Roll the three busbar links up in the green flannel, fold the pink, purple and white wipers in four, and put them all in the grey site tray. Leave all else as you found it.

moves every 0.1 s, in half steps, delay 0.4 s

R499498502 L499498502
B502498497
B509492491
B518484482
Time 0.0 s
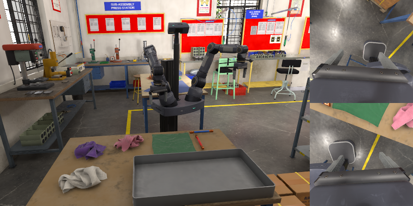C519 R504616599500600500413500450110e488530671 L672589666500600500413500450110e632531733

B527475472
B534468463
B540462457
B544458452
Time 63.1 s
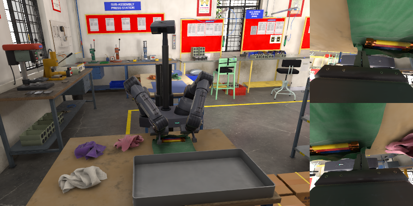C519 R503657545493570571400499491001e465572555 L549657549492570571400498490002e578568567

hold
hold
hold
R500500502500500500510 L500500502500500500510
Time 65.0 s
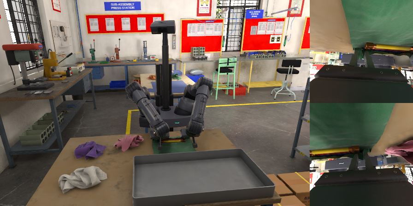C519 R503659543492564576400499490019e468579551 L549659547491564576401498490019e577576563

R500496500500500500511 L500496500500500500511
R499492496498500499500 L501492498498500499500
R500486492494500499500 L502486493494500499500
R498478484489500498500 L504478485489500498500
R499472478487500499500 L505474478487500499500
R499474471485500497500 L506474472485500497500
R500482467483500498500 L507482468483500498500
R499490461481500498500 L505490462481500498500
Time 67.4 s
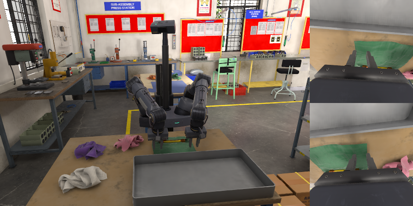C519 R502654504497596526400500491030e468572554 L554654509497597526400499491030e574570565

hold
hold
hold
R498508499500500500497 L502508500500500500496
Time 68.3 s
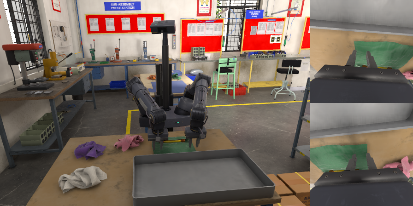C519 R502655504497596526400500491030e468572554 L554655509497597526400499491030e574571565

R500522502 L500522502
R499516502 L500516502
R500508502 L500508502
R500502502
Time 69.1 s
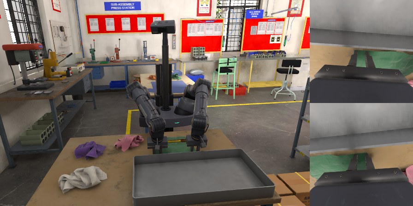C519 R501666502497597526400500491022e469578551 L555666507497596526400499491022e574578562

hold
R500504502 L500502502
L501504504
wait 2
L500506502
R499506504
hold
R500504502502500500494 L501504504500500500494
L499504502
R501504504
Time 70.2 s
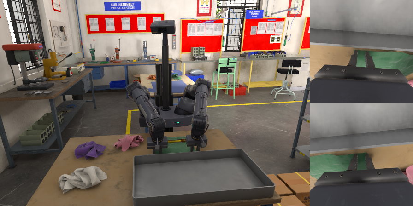C519 R501666502497597526400500491022e469579551 L555666507497597526400499491022e574578562

hold
L499506504
hold
R500504502500500500496 L499504504500500500496
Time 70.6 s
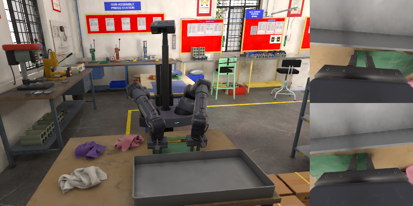C519 R501666502498596526400500491022e469579551 L555666507497597526400499491022e574578562

R503504503 L497504503
R505504503500500500496 L495504503500500500496
R507504502 L494504501
R507504502500500502497 L494504501500500500497
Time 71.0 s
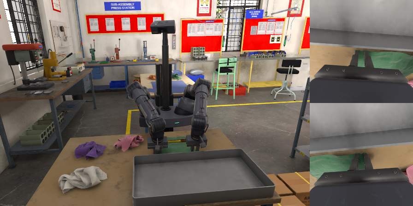C519 R501666502498596526400500491016e469579551 L555666507497597526400499491017e574578562

R507504504 L492506502
hold
R505504503 L495504503
hold
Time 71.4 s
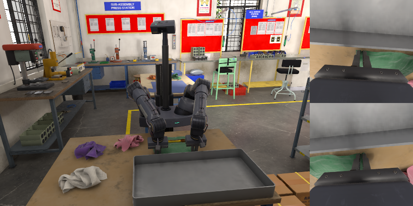C519 R502666502498596526400500491007e470579551 L555666507497597526400500491008e573578562

hold
L499506504
hold
hold
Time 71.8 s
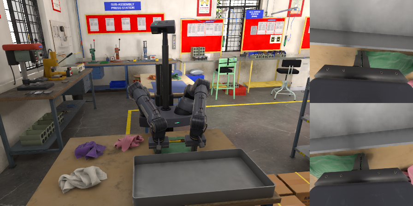C519 R503666502497596526400499491002e471579551 L554666506497597526400500491002e573578561

hold
hold
L499504502
hold
L499506504
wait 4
L499504502
hold
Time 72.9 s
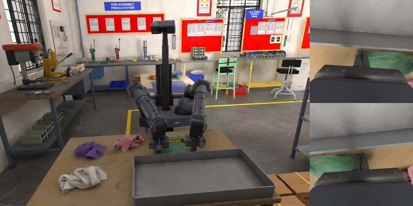C519 R503666502497596526400499491002e471579551 L554666507497597525400500491002e573578562

L499506504
hold
hold
hold
R501506504
hold
R501504504 L499504502
hold
L499506504
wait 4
L499504502
hold
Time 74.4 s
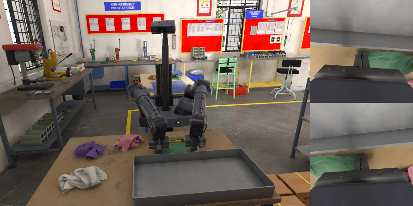C519 R503666502497596526400499491002e471579551 L554666506497597526400500491002e573578562

L499506504
hold
hold
hold
hold
hold
L499504502
hold
L499506504
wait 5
L499504502
hold
L499506504
hold
hold
hold
hold
L499504504
hold
hold
hold
R501494506496500499500 L498494507498500500500
R500484510491500498500 L498484511494500499500
R498468517487500497500 L497468515487500499500
R497456521485500497500 L496456519485500499500
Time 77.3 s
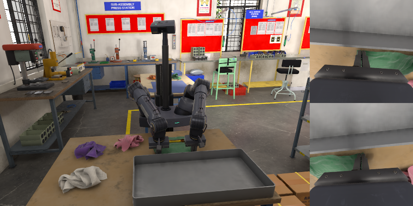C519 R503666502497596526400499491002e471579551 L554666506497597525400500491002e573578562

R498452525483500498500 L498452525485500497500
R497454532483500498500 L497454532483500498500
R496454542483500498500 L496454542481500498500
R494452551481500498500 L496454550481500498500
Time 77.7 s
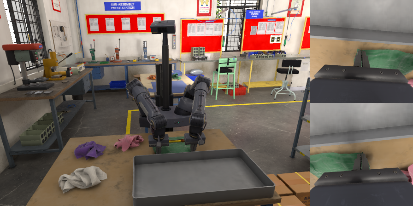C519 R503663504498598521400500491002e468573553 L553663508497598521400499491002e574572564

R494458553481500498500 L494458553481500496500
R495466555481500496500 L495464555479500497500
R493474557481500496500 L493472557479500499500
R494478559481500498500 L494478559481500498500
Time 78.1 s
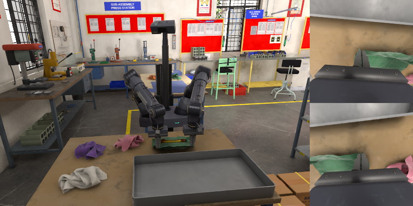C519 R502654510499600509400500491002e463559562 L553654514499600509400499491002e576557574

R492482562481500498500 L495482563481500498500
R493486563481500498500 L493486563481500498500
R493490563481500498500 L493490563481500498500
R494494561481500498500 L494494559483500496500
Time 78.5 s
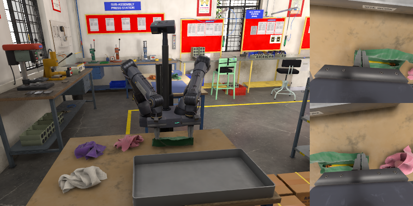C519 R501647521501600495400501490002e458546575 L551646525500600495400500491002e578543588

R495500557481500498500 L495500557481500496500
R494510553481500498500 L495508555481500498500
R494520553481500498500 L495520555481500498500
R494526551481500496500e514488523 L494528551481500496500
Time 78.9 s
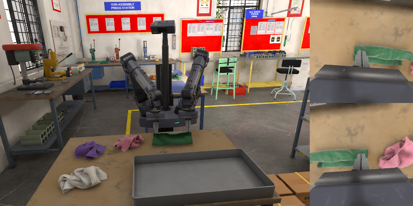C519 R500644533502598481400501491002e455537588 L550644538501598481400500491002e578535601

R495532548481502496500e523492511 L493534547481500496500
R494534545483502498500 L494536545483500498500
R496532536485500499500 L497534538487500499500
R496532528487500499500 L497532530487500499500
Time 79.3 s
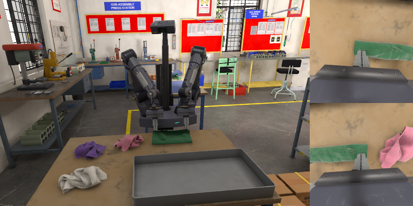C519 R499646544503594467400500490002e456532598 L549645549503595468400500491002e574530611

R497534521487500499500 L497532523487498499500
R498534519487500497500 L496530519487500499500e320590556
R502532516489500497500 L498530517490500500500e364592541
R502528516491500498500 L499528515490500500500e398586529
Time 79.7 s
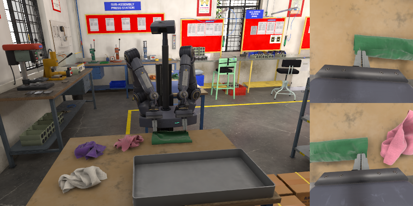C519 R497652553505590456400501491002e462532598 L548653558504590457400501491002e551530618

R501522512492500500500 L500524510492500500500e431566519
R502514508494500499500 L502516508e459544510
R501508504 Le481522505
Le494506501
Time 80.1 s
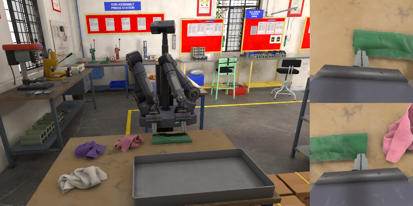C519 R497660557506586449400501490002e466536588 L547659562505586450400501491002e516546629

hold
L500500502
hold
hold
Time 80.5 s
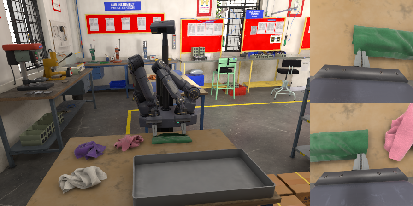C519 R497663559506584446400501490002e468541581 L547663563505584446400500491002e506557632

R502498501
L502500501
hold
R500498502
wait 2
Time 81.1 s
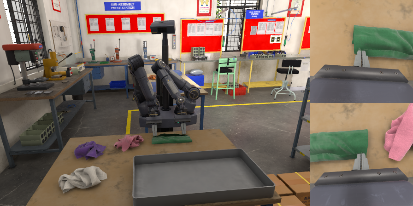C519 R497663559506584446400501490002e468541581 L547663563505584447400500491002e506557632

R499498504 L501498506
R500498508 L500498510
R500500510 L499498513
R500500510 L498500511
L500500508
R501498504
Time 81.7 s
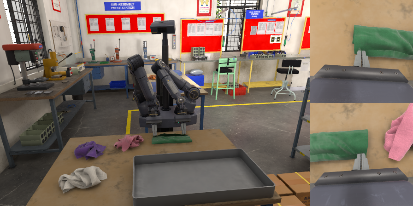C519 R497663559506584446400501490002e468541581 L547663563505584447400500491002e506557632

hold
hold
hold
R500498502500500500507 L500498500498500500507
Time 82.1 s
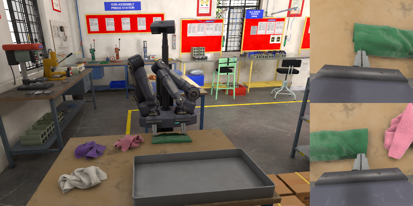C519 R497663560506584446400501490002e468541581 L547663565505584447400500491002e505557634

hold
hold
R500500502
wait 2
R500498502500500500509 L502500501500500500509
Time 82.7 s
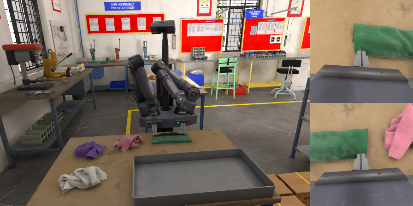C519 R497663560506584446400501490002e468541581 L547663565505584446400500491002e505557634

hold
hold
hold
R500500502500500500509 L500498502500500500508
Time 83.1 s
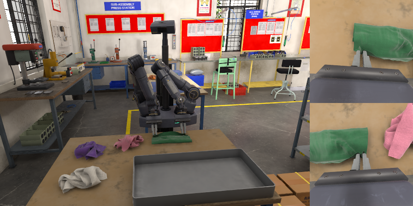C519 R497663560506584446400501490008e468541581 L547663565505584446400500491008e505557634

hold
hold
hold
R502498501500500500504 L500498502500500500505
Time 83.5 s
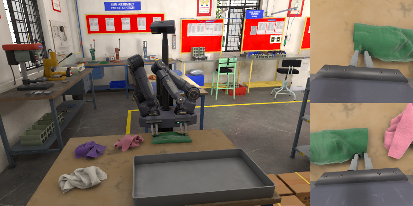C519 R497663560506584446400501490024e468541581 L547663565505584446400500491024e505558634

R502496501
R500492502502500501500 L501492504504500501500
R498484500509500502500 L501482504510500500500
R498476500513500503500 L500474502513500501500
R500470500515500503500 L500472502515500503500
